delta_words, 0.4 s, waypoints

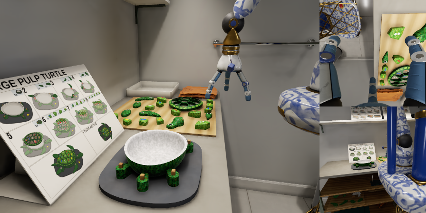R 257 198 808, 2 100 5, -72 -2 70, 142, tips 0 -82 147, 71 41 147, -71 41 147. Base. Camera 1149, 0 29 96, 100 1 0

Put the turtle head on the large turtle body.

R left 3 down 38 near 48 tipnear 2 cw 23 tipleft 1m500500500
